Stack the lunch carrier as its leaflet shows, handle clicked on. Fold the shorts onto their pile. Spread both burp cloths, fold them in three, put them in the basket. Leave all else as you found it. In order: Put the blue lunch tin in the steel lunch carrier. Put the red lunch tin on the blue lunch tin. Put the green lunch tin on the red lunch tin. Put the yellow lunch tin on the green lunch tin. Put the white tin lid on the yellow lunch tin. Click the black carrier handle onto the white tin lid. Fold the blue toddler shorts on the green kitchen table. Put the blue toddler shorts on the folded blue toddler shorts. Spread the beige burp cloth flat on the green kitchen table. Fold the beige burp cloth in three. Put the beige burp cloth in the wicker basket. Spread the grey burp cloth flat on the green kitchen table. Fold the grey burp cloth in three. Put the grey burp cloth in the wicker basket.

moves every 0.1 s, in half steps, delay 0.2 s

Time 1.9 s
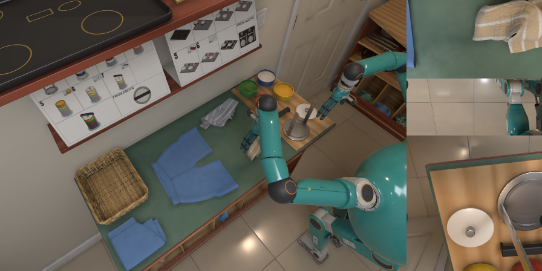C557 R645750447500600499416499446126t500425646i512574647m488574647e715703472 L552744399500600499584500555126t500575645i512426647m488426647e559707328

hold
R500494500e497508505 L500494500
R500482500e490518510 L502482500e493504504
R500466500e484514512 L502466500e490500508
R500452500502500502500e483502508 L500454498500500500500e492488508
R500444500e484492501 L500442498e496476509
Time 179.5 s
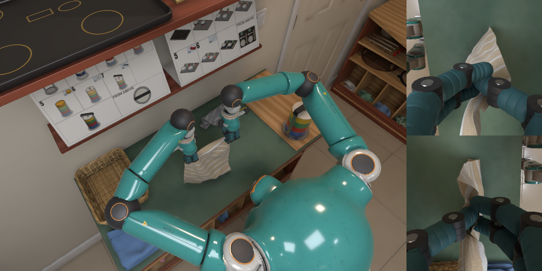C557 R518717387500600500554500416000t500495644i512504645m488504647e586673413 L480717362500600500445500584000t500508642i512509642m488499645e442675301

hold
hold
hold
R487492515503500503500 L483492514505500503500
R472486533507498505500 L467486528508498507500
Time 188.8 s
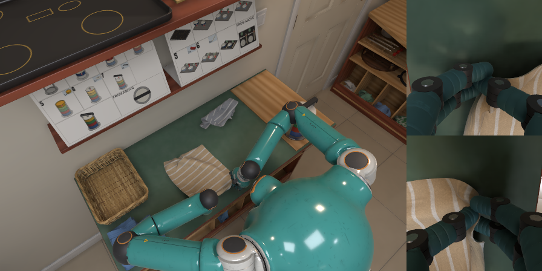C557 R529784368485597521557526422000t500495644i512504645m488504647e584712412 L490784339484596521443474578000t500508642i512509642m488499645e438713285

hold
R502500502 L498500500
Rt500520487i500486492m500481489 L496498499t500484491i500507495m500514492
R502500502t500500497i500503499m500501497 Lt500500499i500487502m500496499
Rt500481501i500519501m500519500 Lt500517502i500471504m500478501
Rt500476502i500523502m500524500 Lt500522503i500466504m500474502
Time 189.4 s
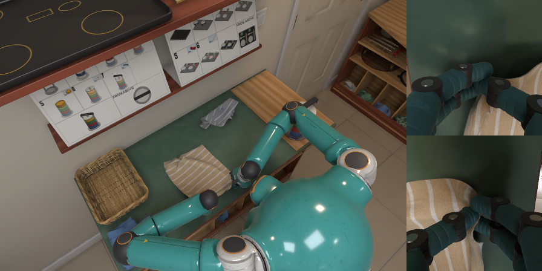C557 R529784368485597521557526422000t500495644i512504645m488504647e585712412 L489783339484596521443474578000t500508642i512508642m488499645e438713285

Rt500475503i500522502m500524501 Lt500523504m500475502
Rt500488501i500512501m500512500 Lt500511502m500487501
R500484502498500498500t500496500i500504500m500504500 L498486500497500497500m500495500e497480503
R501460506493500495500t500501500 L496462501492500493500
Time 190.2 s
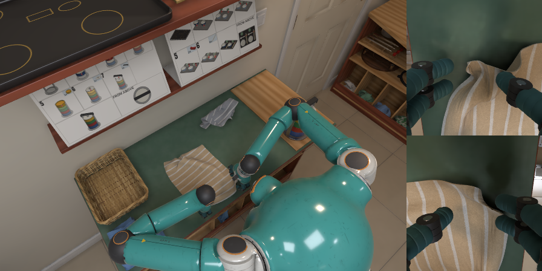C557 R529774370489598516558519421040t500471646i512528647m488528646e587704415 L487774340489598516443480579040t500530646i512472647m488472647e436702285

R475446555490500494500 L458446542492500493500
R473448555492500493500 L455446545492500493500
R471448555492500493500 L455446545493500495500e503466512
R474448557493500495500 L455448545493500495500e504470518
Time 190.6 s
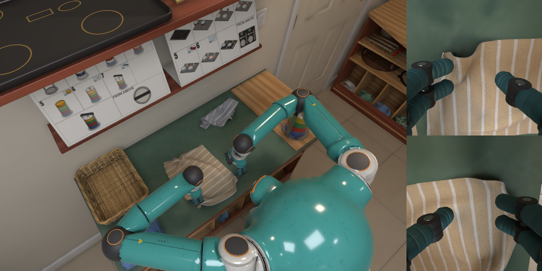C557 R525761381494599508558511419040t500471646i512528647m488528646e590696417 L479761348494599509442489580039t500529646i512472647m488472647e436694286

R474448557493500495500 L457448544493500495500e505476521
R475452553493500495500 L458452540493500495500
R477454546495500495500 L463456537495500495500
R483466536497500495500 L470466529495500497500
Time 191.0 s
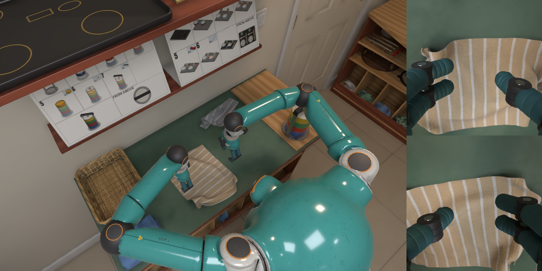C557 R519750393498600503558503419040t500471646i512528647m488528646e590690416 L469750358497600503441496581039t500529646i512472647m488472647e437688290

R489478523498500498500 L480478519498500498500
L492490508
R498498502500500500500 L498498502500500500500
R500500500
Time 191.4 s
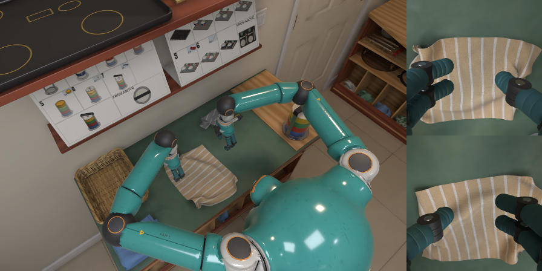C557 R515743400500600500558500419040t500471646i512528647m488528646e588687416 L463743363500600500441500581039t500529646i512472647m488472647e438686293

hold
L502502500
R502502502
R504502501 L504500499 B501502500
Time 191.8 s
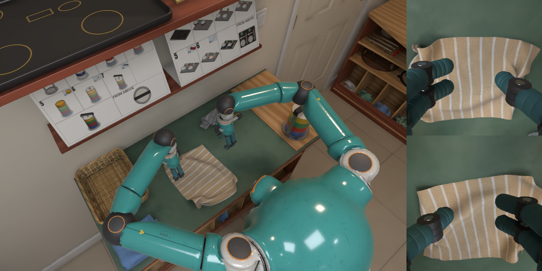C557 R515743400500600500559500419040t500471646i512528647m488528646e588687416 L463743363500600500441500581039t500529646i512472647m488472647e438686293

R506500501 L506500501 B502503500
R506500501 L506500501 B502504500
R508500500 L509500502 B502504500
R512500499 L513500501 B503505500
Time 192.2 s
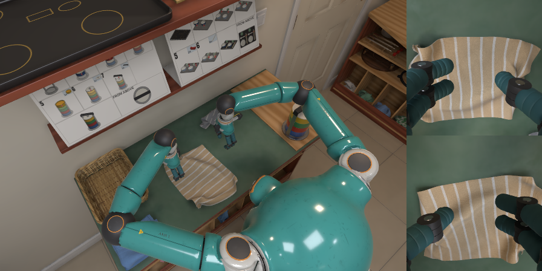C557 R515743400500600500559500419040t500471646i512528647m488528646e588687416 L463743363500600500441500581039t500529646i512472647m488472647e437686293

R515500501 L515500501 B503506500
R513500503 L515500501 B503506500
R515500501 L515500501 B504507500
R518500500 L517500502 B504508500
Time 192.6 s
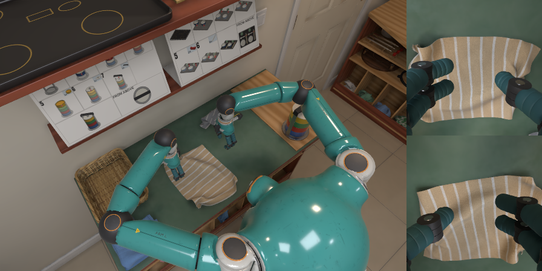C557 R515744400500600500558500419040t500471646i512528647m488528646e588687416 L463743363500600500441500581039t500529646i512472647m488472647e434687295

R519500502 L519500502 B505508500
R517500502 L518500500 B505508500
R519500502 L521500502 B505509500
R521500502 L521500502 B505509500
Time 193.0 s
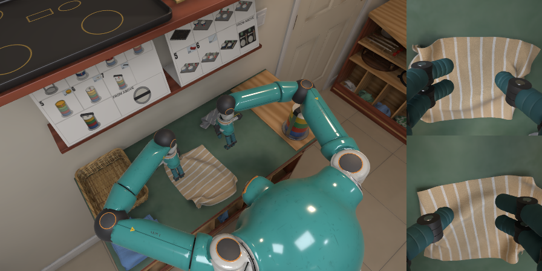C557 R515743400500600500559500419040t500471646i512528647m488528646e588687417 L463743363500600500441500581039t500529646i512472647m488472647e431687296

R521500502 L521500502 B505509500
R521500503 L521500502 B505509500
R521500502 L521502502 B505510500
R521500502e519490504 L521500502 B505510500
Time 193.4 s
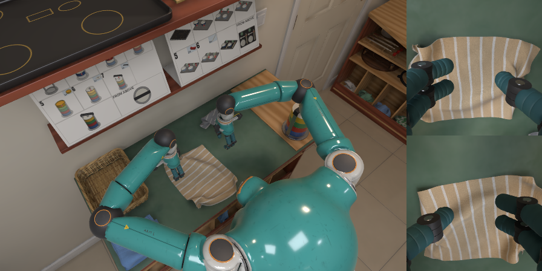C557 R515744400500600500558500419040t500471646i512528647m488528646e588687418 L463743363500600500441500581039t500529646i512472647m488472647e427687298

R521500502 L521500502 B505509500
R519500502 L521500502 B505508500
R521500502 L521498503 B505508501
R519500502 L519500502 B504508501
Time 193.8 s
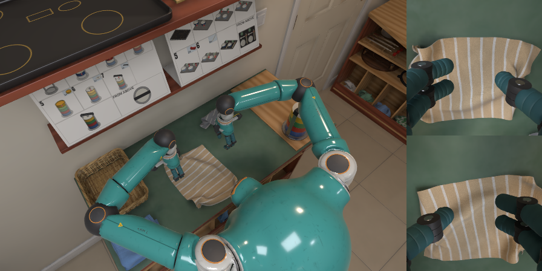C557 R515743400500600500559500419040t500471646i512528647m488528646e588686418 L463743363500600500441500581039t500529646i512472647m488472647e423687301

R517498502 L516500500 B504508500
R515500501 L515500501 B504507500
R515500501 L515500501 B503507500
R515502503 L515502501 B503506500
